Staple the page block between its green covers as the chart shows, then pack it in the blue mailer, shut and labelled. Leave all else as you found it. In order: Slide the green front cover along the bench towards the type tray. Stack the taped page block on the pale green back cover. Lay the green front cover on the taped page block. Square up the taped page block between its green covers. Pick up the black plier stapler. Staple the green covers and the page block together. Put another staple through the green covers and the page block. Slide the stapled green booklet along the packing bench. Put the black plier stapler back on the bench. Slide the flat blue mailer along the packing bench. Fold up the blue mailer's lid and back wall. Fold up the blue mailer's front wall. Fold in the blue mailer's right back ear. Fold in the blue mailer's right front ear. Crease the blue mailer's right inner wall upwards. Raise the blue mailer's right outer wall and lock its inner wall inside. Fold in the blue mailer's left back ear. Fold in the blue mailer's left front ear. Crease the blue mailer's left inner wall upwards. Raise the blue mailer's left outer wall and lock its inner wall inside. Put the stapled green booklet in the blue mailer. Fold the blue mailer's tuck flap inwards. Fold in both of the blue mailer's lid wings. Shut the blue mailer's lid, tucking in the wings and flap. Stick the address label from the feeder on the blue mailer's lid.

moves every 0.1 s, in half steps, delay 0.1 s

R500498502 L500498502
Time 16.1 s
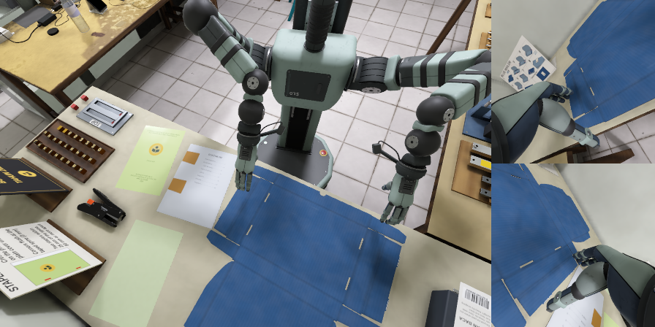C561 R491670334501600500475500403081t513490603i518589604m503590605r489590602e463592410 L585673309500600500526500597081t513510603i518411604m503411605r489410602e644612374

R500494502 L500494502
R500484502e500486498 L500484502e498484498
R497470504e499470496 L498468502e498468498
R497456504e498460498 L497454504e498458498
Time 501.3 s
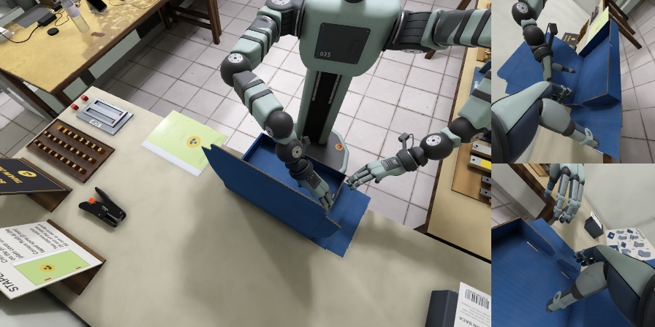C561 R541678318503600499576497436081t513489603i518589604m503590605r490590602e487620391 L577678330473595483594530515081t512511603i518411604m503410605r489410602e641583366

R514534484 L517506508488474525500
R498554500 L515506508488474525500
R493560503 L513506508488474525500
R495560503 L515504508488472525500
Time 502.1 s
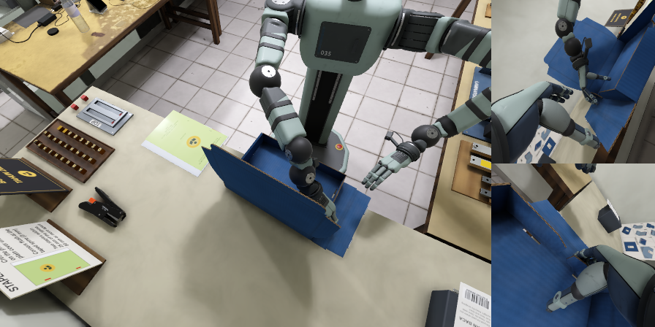C561 R546697312497600503577504436081t513489603i518589604m503590605r490590602e504627386 L585680331454576454566564540081t512511603i518411604m503410605r489410602e662608366

Re506504499 L513506508490472525500e524602516
R497500504 L515504506488472525500e516598516
L517506506488474525500e503598519
L511514508485480522500e504598527
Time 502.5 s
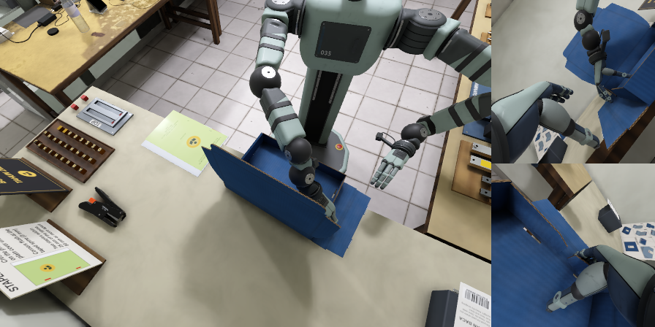C561 R546697312497600502577504436081t513489603i518589604m503590605r490590602e504627386 L588681331453564439543577547081t512511603i518411604m503410605r489410602e668629368

L505522505481490518500e505596539
L504528503478494515500e504590545
L502530502476496515500e497588548
L502530502475496517500e489588551
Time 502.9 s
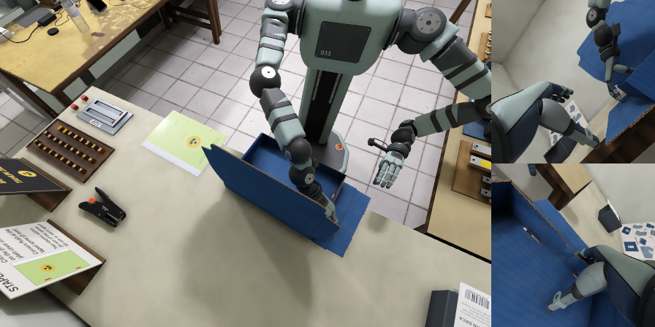C561 R546697312497600502577504436081t513489603i518589604m504590605r490590602e504627386 L590685331452548427527588539081t512511603i518411604m503410605r489410602e669649376

L502530502475496517500e483584552
L502530500476496515500e475580551
L502530500476496515500e464578554
L495524491482496512500e464562543
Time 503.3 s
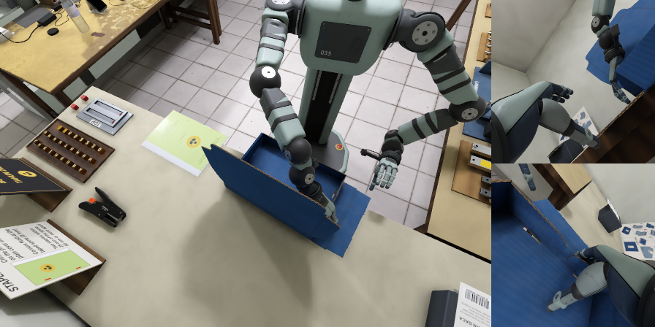C561 R546697312497600502577504436081t513489603i518589604m503590605r490590602e504627386 L590691330449527418515596523081t512511603i518411604m503410605r489410602e666667387

L483510475e469538520
Rm500499501 L473500462498498502500e471522502
L469498459e472518496
L476498468e478514495
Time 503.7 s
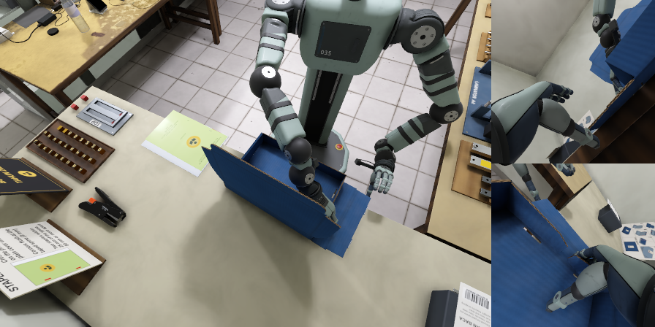C561 R546697312497600502577504436081t513489603i518589604m503590605r490590602e504627386 L588694325450517415509598515081t512511603i518411604m503410605r489410602e659676393

hold
hold
L500498502
Rm499500500
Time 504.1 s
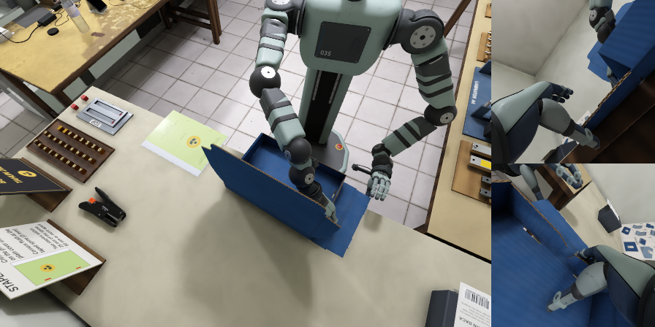C561 R546697312497600502577503436081t513489603i518589604m503590606r490590602e504627386 L585694321450517415509598515081t512511603i518411604m503410605r489410602e656678392

R497504504 L498498502
R497508504
R497514504
R497520504 Lt501499500
R497522506
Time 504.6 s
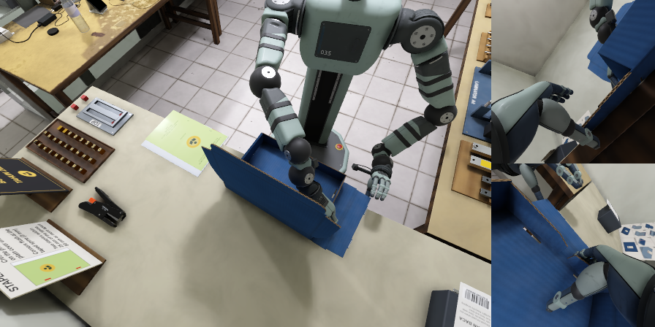C561 R546697312498600501577502436081t513489603i518589604m503589605r490590602e504628386 L585694321450517415509598515081t512511603i518411604m503410605r489410602e656678392

hold
hold
Rm499501501 Lt500501500
hold
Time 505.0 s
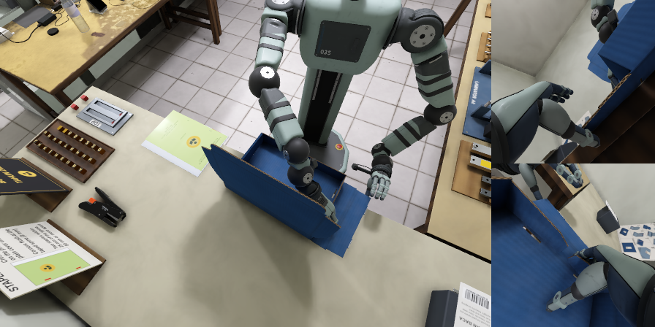C561 R546697312499600500577500436081t513489603i518589604m504589604r490590602e503628386 L584693321450517415509599515081t513510603i518411604m503410605r489410602e656678392

R497520506
R497524506m498502502
R497528506
R497530508 Lt500499500
R497532508m498504502
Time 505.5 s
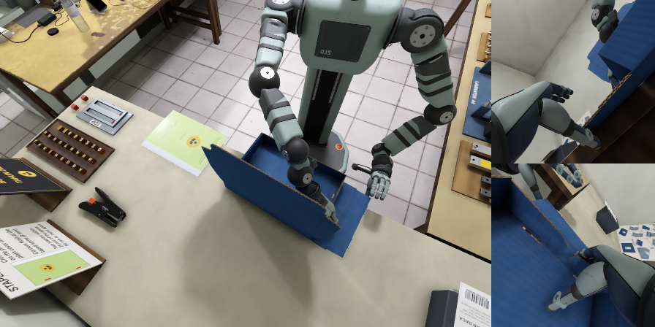C561 R546697311500600499577499437081t513489603i518589604m504588604r490590602e503629387 L585693321450517415509599515081t513511603i518411604m503410605r489410602e656678392

Rm497504502
Rm497505502
hold
Rm497506502
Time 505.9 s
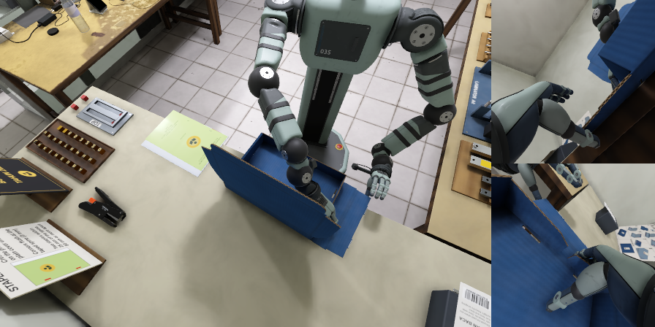C561 R546698311500600498577498437081t513489603i518589604m504588605r490590602e503629387 L584693321450517415509599515081t513510603i518411604m503410605r489410602e656678392

Rm496506502
R497534508
Rm496507501
hold
Rm496508501
Rm496508500
Rm495509500
hold
Rm495509500
hold
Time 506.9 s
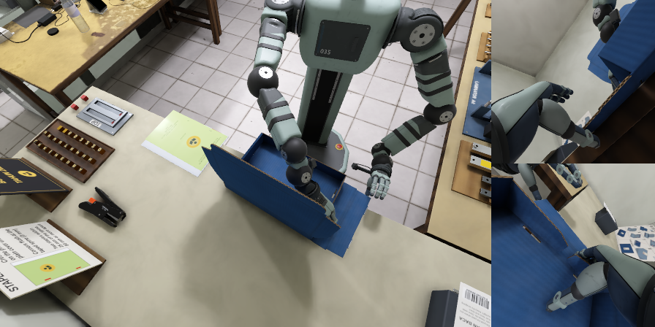C561 R546697311501600498577498437081t513489603i518589604m504589605r490590602e502629387 L584693322450517415509599515081t513510603i518411604m503410605r489410602e656678392

hold
Rm495510499
hold
hold
Rm494510499
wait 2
Rm494510500
hold
L501494496
Rm495511499 L501476496e518488501
L499466494504506499500e531474496
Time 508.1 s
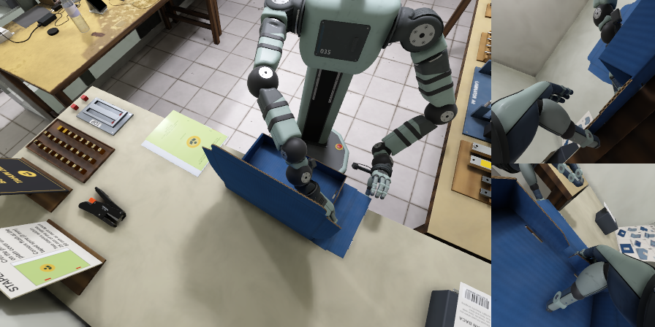C561 R546698311501600498577498437081t513489603i518589604m501595605r490590602e502629387 L584692322450517415509598515081t513511603i518411604m503410605r489410602e656678392

L495470495509518493500
R499530510m498497502 L493474495513524492500
R498532512i499499500m499494503 L491476495516526490500t500497501
Rt499501500m499492503 L486478496514530488500t500495502
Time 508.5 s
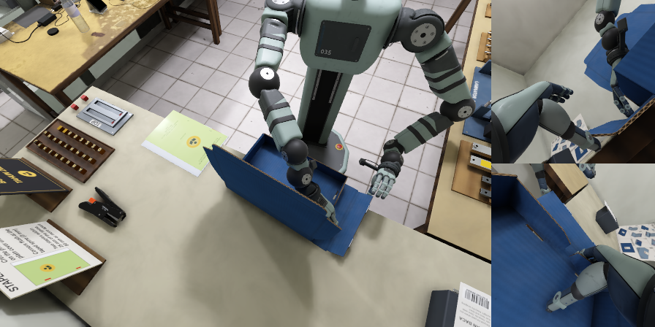C561 R546698311500600498577498436081t513489603i518590604m499601603r490590602e503630387 L583686321439528426518596521081t512514602i518411604m503410605r489410602e666667388

Rm500491503 L484480500512532488500
R497534510i500498501m501489504 L482484501514534488500t501491503
Ri500497501m501487504 L480484501514534486500t502489504
R496534512t500502501i500499501m502486505 L478486501512532486500t503488504
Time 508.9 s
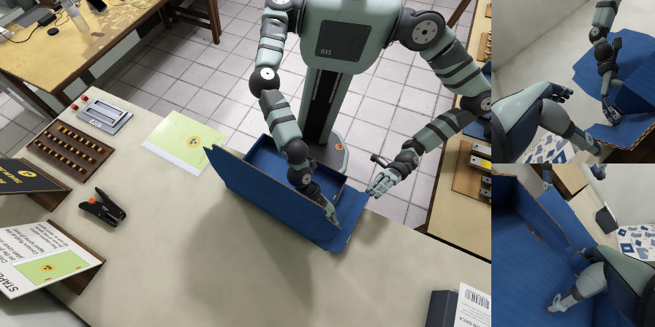C561 R546698311500600498577498436081t513488603i518589604m499600603r490590602e503630387 L580683322428539443531592524081t511516601i518411604m503410605r489410602e671658385

Rt500503501m502484504 L477492503510530487500t503488504
Rm503483504 L477494505508528487500t503488504
Rt500504501m503481504 L477494505508528487500t503488503
Ri500501500m503481505 L473496508508528487500t504489503
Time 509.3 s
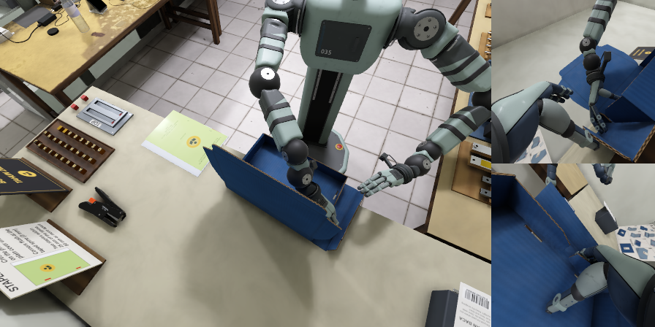C561 R546698310501600497577498436081t513488603i518588605m500599603r490590602e503630387 L576682324422550462545587521081t511511603i518411604m503410605r489410602e673650382

Rt500505502m504479505 L468500514508528487500e492492485
Rt500506502m504477505 L472502512505522491500t505491502
Ri499502499m504476505 L483502508t506491502
Rm504475504
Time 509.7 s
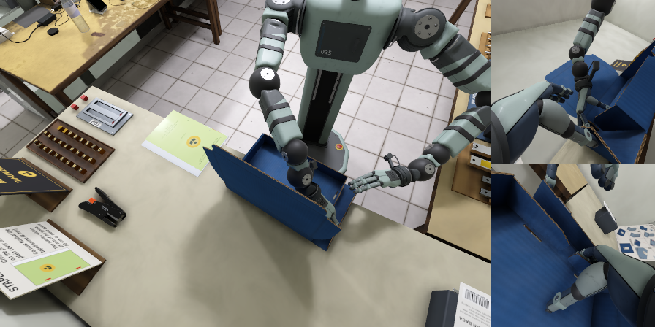C561 R546698310501600497577498436081t513489603i518588605m501598604r490590602e503630387 L571682326421557477555582515081t511509603i518411604m503410605r489410602e672647379

Rt500506502m504474504 Lt506492502
Ri499503498m504473503 L496502499500492502500t506494501
Ri499504498m504471503 L505502497497478506500t506495501
Rm504470502 L511502493497468510500t506496501
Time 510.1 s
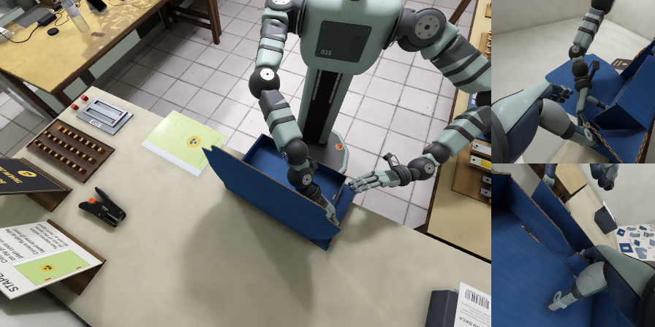C561 R546698310501600497577497436081t513489603i518587605m502596604r490590602e503630387 L572682326422557474555582517081t512508603i518411604m503410605r489410602e673647379

Ri500505498m504469502 L513504494496464512500t505499500
Rm504468502 L511504493497464510500
R493538521i500506498m503469502 L511504491495464509500
Rm503469502 L513506492494468511500t504500500
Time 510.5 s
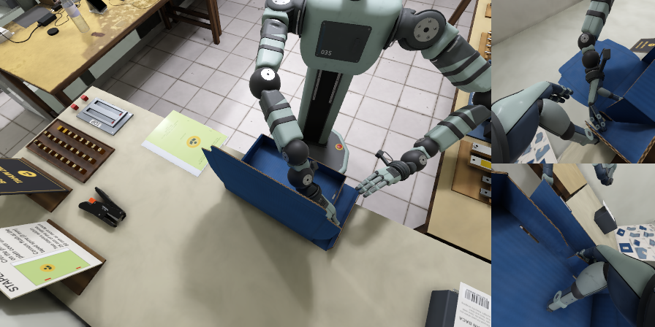C561 R546698310501600497577497436081t513490603i517588604m503593604r490590602e503630387 L575681323427551453543586527081t515507603i518411604m503410605r489410602e674650382

Rm503469502 L515510496492472513500
Ri500499500m503468502 L514514498488476512500t502499500
Ri500497501 L514516498488478510500t501499500
Rm502469502 L514518498488478512500t500499500e479546517
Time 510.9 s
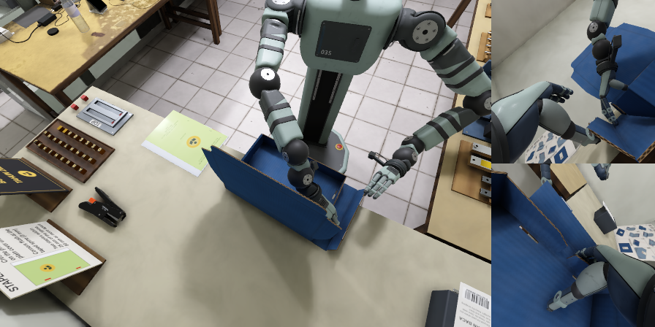C561 R547698309501600497576497436081t512490604i517591603m504591604r490590602e503630387 L579682321434541437530591527081t516507603i518411604m503410605r489410602e672656384

L514516500488478512500t499499500e475550521
Rt501504501 L512512500491482509500t499499500
Lt499499500
Rt501503501m501471502 Lt499500500
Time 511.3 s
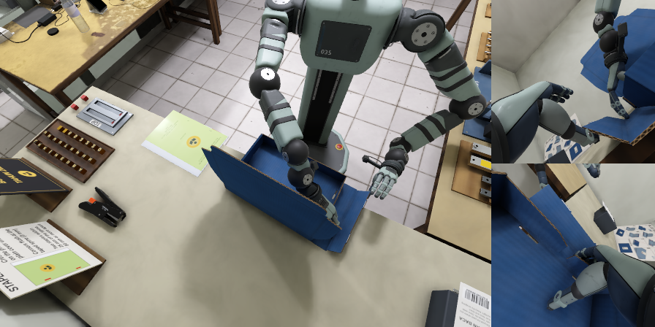C561 R547698309501600496577497436081t513491604i517589604m504590605r490590602e503630387 L582685321440531426520595524081t515506603i518411604m503410605r489410602e668665388

L498502500500498500500t499500500
Lt499499500
Rt501502501
hold
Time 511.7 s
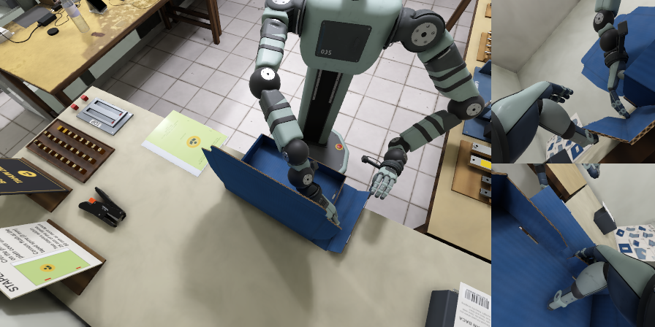C561 R547698310501600496577497436081t512491604i517589604m504590605r490590602e503630387 L582685321441531425519595524081t514506603i518411604m503410605r489410602e667666388

hold
Rt501501500 L496502497
Rm502472502
L496500497
Rt501500500
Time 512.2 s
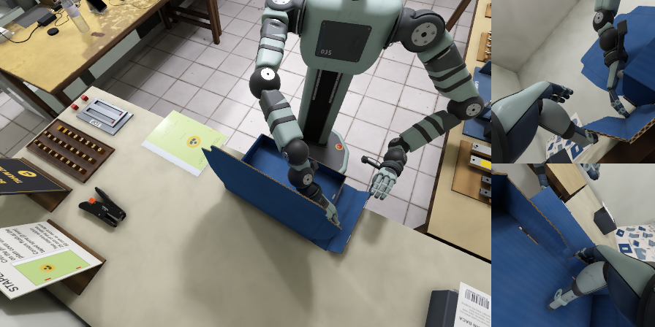C561 R547698309501600496577497436081t512491603i517589604m504590605r490590602e503630387 L582685320441531425519595524081t513506603i518411604m503410605r489410602e667666388

hold
Rt501499500
hold
Rt501498499
Rt501497499
Rt501496498
Rt501495498
Rt500498499
Rt499502501
Rt499504502
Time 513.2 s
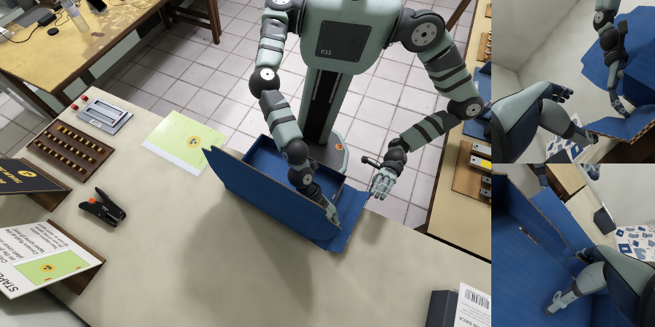C561 R547698309501600496577496436081t513486602i517589604m504590605r490590602e503630387 L582685320441531425519595524081t513506603i518411604m503410605r489410602e667666388

Rm501473502
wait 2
R489540521
hold
Rm502473502
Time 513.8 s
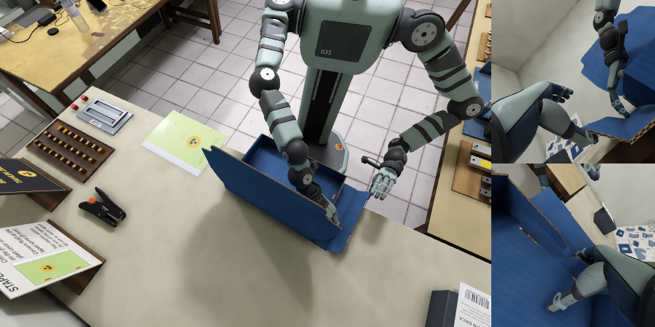C561 R547698310501600496577496436081t513489603i517589604m503590605r490590602e503630387 L582685320441531425519595524081t513506603i518411604m503410605r489410602e667666388

Rt500502500
Rt500502501
hold
Rt500502501
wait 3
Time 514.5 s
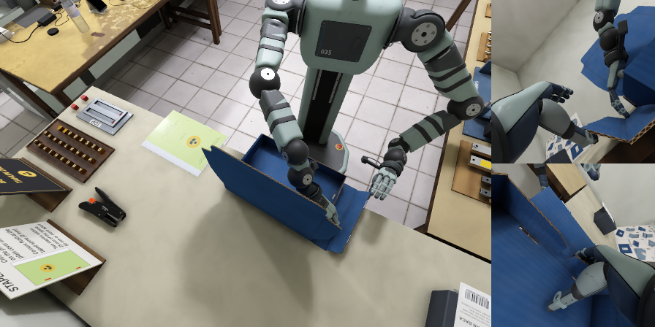C561 R547698310501600496577496436081t513490603i517589604m503590605r490590602e503630387 L582685320441531425519595524081t513506603i518411604m503410605r489410602e667666388

Rt500501500
hold
R489534521 L501502504
R489510521 L528506532
R489482521 L548512559498502502500t499501501
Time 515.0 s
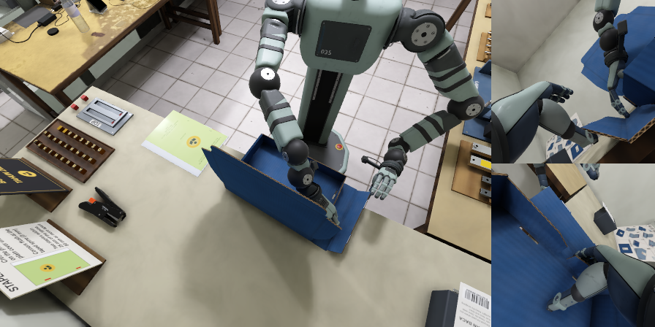C561 R547698310501600497577497436081t513490603i517589604m503590605r490590602e503630387 L583685321441530425519595524081t513506603i518411604m503410605r489410602e667666388

R492456517t500499500 L524522562488504510500t499503501
R496438514m500499500 L483532552479508517500t500503500
R473452535m499519499 L459540547475510521500t500503499e430586535
R447476559m499523498 L458538542475508521500e423586548
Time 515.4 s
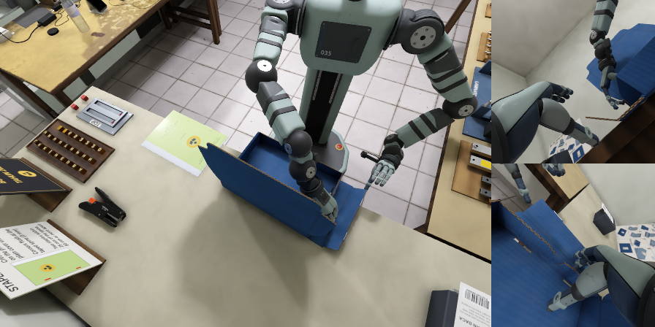C561 R543688315497600502577504436079t513489603i517589604m505572608r490590602e496621388 L584691334435514426509599511081t513510603i518411604m503410605r489410602e663674395

R435486574m499517498e397498544 L474526529484504512500t500501500e447554533
R434486578m499509498e402502549
R439488574 L500500502
R439486572
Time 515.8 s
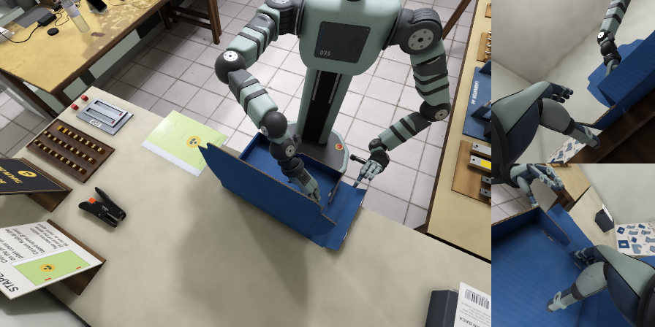C561 R531685328497600502577503436081t513489603i517589604m504589605r490590602e480621396 L581694337433505426504600504081t513510603i518411604m503410605r489410602e657681400

R439488574
R442488571
R464492543
R486498516 L500500502
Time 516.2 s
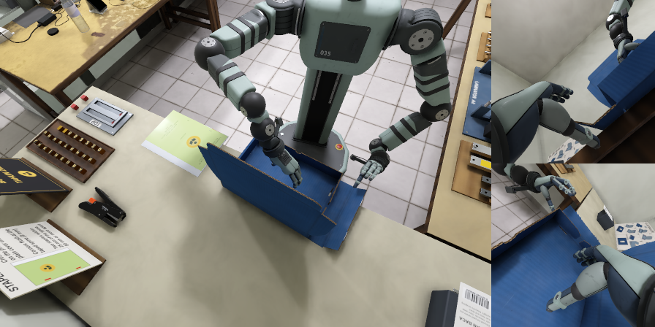C561 R519683342497600502577504436081t513489603i517589604m503590605r490590602e464619409 L581694337433506426504600504081t513511603i518411604m503410605r489410602e657681399

hold
hold
hold
hold
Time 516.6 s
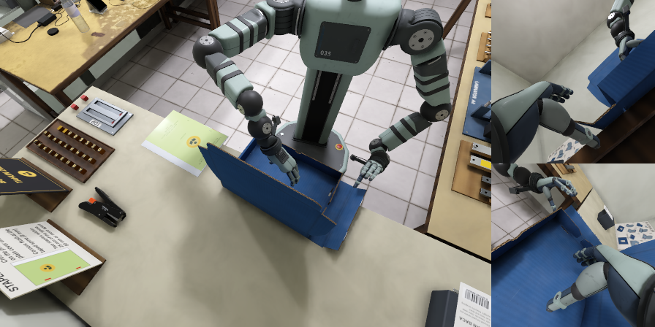C561 R518683343497600502577504436081t513489603i517589604m503590605r490590602e462619411 L581695337433506426504600504081t513511603i518411604m503410605r489410602e657681399

L501498504
L501496504
hold
hold
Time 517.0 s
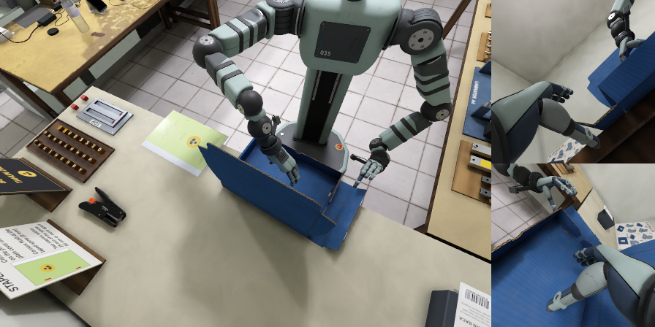C561 R518683343497600502577504436081t513489603i517589604m503590605r490590602e462619411 L581694338433506426504600504081t513511603i518411604m503410605r489410602e657681400

hold
R499526506 L483498490500500502500e484508502
R499554510500500498500e498536502 L467496477e470516500
R496566512e497544504 L460496470e467514491
R497560510 L464496471
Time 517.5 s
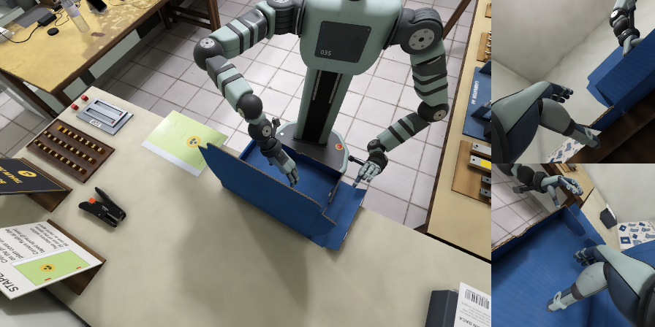C561 R518688344497600502577504436081t513489603i517589604m503590605r490590602e462622411 L578694335433505426503600504081t513511603i518411604m503410605r489410602e654682400

R499536506498498500500 L478496483
hold
hold
hold
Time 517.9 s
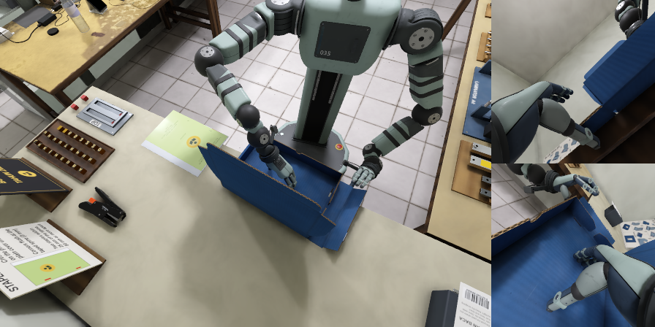C561 R518697344498600502577503437081t513489603i517589604m503590605r490590602e462627411 L572693331433505426503600504081t513511603i518411604m503410605r489410602e650684397

R500500502
R500500502
hold
R500500502 L502500500t500499500
hold
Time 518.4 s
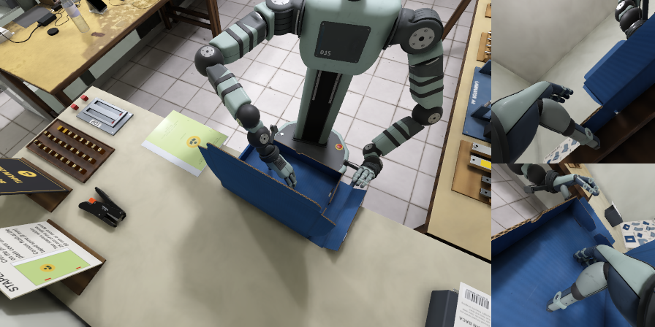C561 R518697344498600502578503437081t513489603i517589604m503590605r490590602e462627411 L572693331433505426503600504081t513511603i518411604m503410605r489410602e650684397

hold
Rm500499501
Lt500501500
hold
R500504502
R500510502
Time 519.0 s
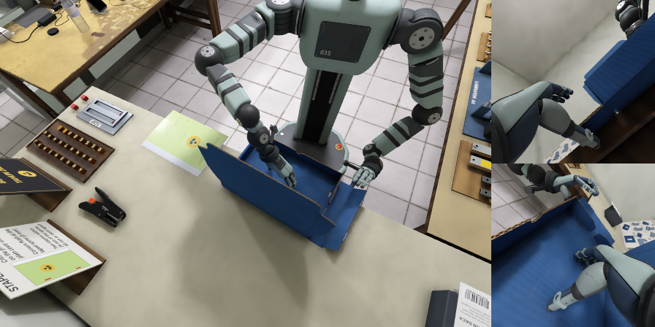C561 R518697344498600501578503437081t513489603i517589604m503590605r490590602e462627412 L573694331433505426503600504081t513511603i518411604m503410605r489410602e650684397

R500516502
R500522502
R499522504
hold
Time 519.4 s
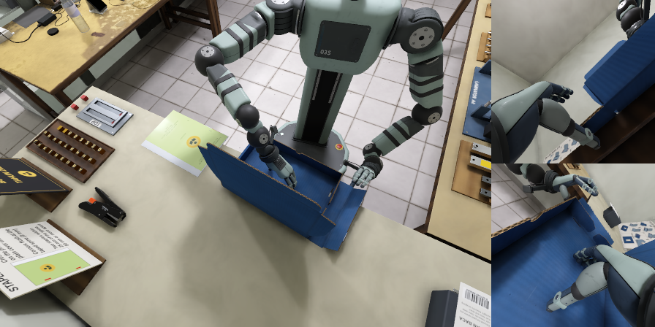C561 R518697344499600500578500437081t513489603i517589604m504588605r490590602e462628412 L573693331433505426503600504081t513511603i518411604m503410605r489410602e650684397

Rm499502501
hold
hold
R499524504
R499528504m499503502
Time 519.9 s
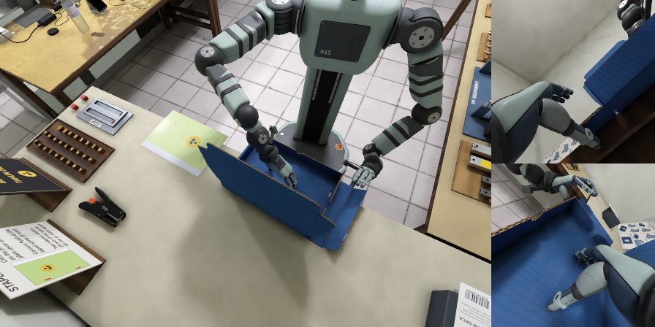C561 R518698344500600499578499437081t513489603i517589604m504588604r490590602e461628412 L573693331433505426503600504081t513511603i518411604m503410605r489410602e650684397

R497532506m498503502
R497534506m498504502
Rm498505502
hold
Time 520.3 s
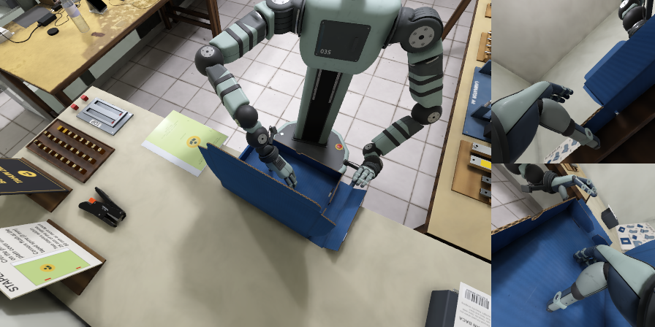C561 R518698344501600497578497437081t513489603i517589604m504587604r490590602e461629412 L573693331433505426503600504081t513511603i518411604m503410605r489410602e650684397

Rm497506502
hold
Rm497507502
R497536506 L501488496
Rm497508501 L501470492500502500500t500499500
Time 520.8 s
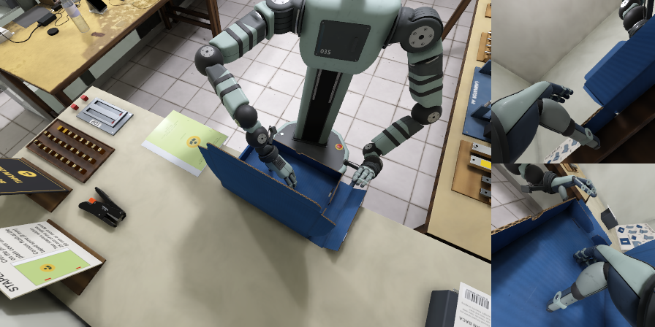C561 R518698344501600497578497437081t513489603i517589604m504587605r490590602e461629413 L573692331433505426503600504081t513512603i518411604m503410605r489410602e651683397

Rm496509501 L497466492503510496500
L495472491507522493500
L493476493509528491500t500494502
L492478497512530490500
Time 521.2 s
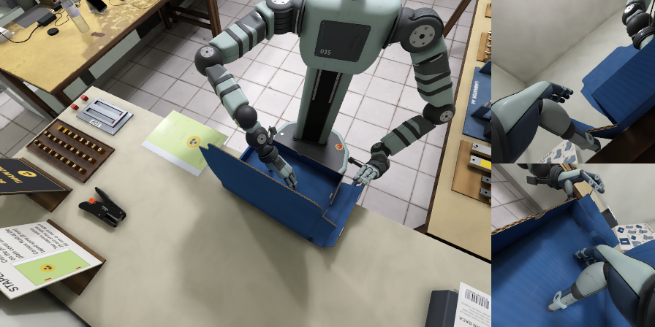C561 R518698343502600496578497437081t513490603i517589604m502594605r490590602e461629413 L572687330425510434507600506081t512514602i518411604m503410605r489410602e656678393

R497536508m498501502 L490480499510530487500t501494502
L488484500508532485500t501493503
R499536508m499500502 L484486500508530487500t501492503
Rt501499500 L484486500510530487500t501491503e517466480
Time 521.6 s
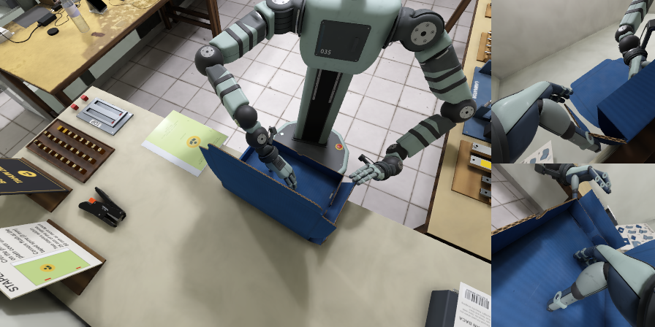C561 R518698343501600496578496437081t512490603i517589604m502594605r490590602e461629413 L569683332413522456520598509081t512514602i518411604m503410605r489410602e664667385

Rm499498501 L484488502508530487500t501491503
L483492504506526487500t502492502
Rt501499500m500497502 L483494506506524487500t503492502
R497536510m500496502 L483494506504524488500t504491503
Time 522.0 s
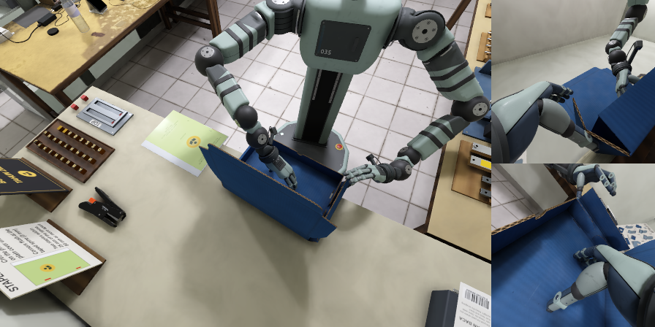C561 R518698343501600496578497437081t512489603i517589604m502593604r490590602e461629413 L566682333409531473530595509081t510512602i518411604m503410605r489410602e666662382

Rm500496503 L481494507504526488500t505491503
L481496507504524488500t506490503
R496538512m500495503 L485500506503518492500t507489503
Rm500494503 Lt507489503
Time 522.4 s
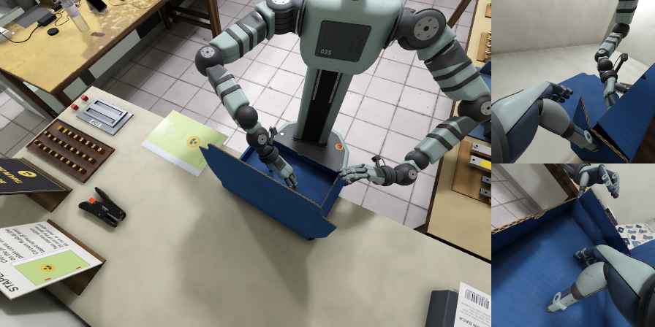C561 R518698343501600496578496437081t513488603i517589604m503593604r490590602e461629413 L563681335409540489539592504081t510512602i518411604m503410605r489410602e665657378

Lt507489503
Rm500493503 Lt507490503
Rt501502500
Rt501502501m500493504 Lt507491502
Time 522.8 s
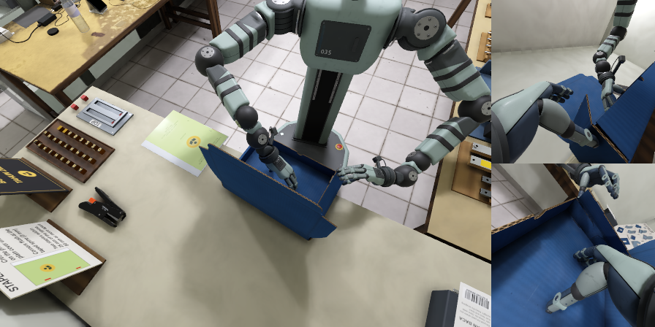C561 R518698343502600496577496437081t513488603i517589604m503592604r490590602e461629413 L562682335409540492540591504081t512509604i518411604m503410605r489410602e665656377

Rm501492504 Lt507492502
Rt500503501 Lt506493501
Rm501491504 Lt506495501
Lt506496501
Rt500503501m500490504 Lt505497500
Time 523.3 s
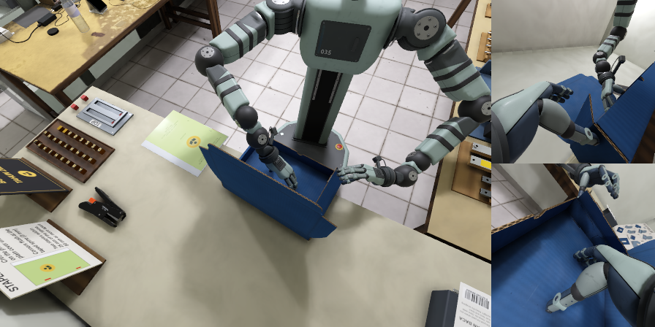C561 R518698343502600496577496437081t513488603i517589604m503592605r490590602e461629413 L562681335409540492540592503081t513508604i518411604m503410605r489410602e665656377

Rt500504501 Lt505498500
Rm500489504 Lt505498500
Rt501505501
Rt501505502m501488504
hold
Rt501506501m501487503
Lt504498500
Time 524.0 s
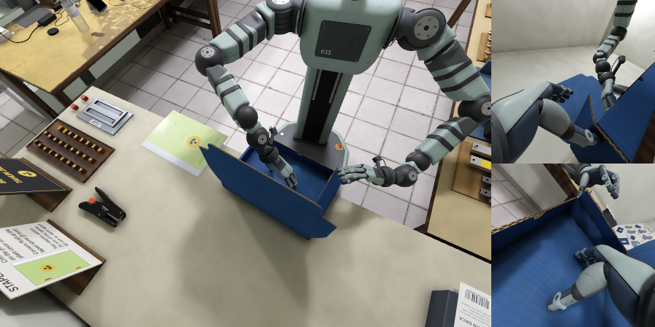C561 R518698343502600496577496437081t513490603i517589604m503592605r490590602e461629413 L562681335409540492540592503081t514508603i518411604m503410605r489410602e665656377

Rt500505501m501487503
R494538513t500506502m501486504
Rt500507502
hold
